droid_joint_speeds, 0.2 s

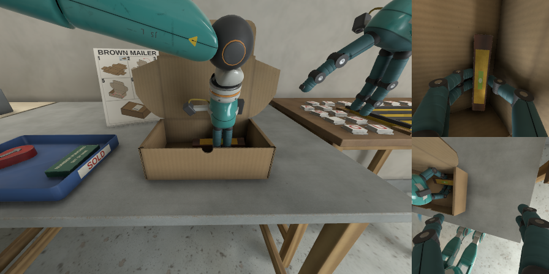R joints 76 83 -52 109 -79 71 -55, 490 -250 161, 16 34 -93, 17 -94 -31, 126, tips 0 -75 145, 12 75 147, -12 74 147. L joints 99 26 -86 83 -117 72 85, 558 -36 26, 38 0 -92, 92 1 38, 21, tips 0 19 145, 12 -18 147, -12 -19 146. Torso joints 448. Base. Head 0 26. Camera 197 0 220, 90 0 -44, 0 -100 0

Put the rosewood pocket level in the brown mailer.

[0.00, 0.00, 0.00, 0.00, 0.00, 0.00, 0.00, 0.00, 0.000, 0.000, 0.000, 0.000, 0.000, 0.000, 0.000, 0.000, 0.000, -0.01, -0.01, -0.01, -0.02, -0.01, -0.01, 0.00, 0.94, 0.000, 0.055, 0.019, 0.000, -0.052, 0.016, 0.000, -0.045, 0.015, 0.000, 0.000, 0.000, 0.00, 0.00, 0.00]
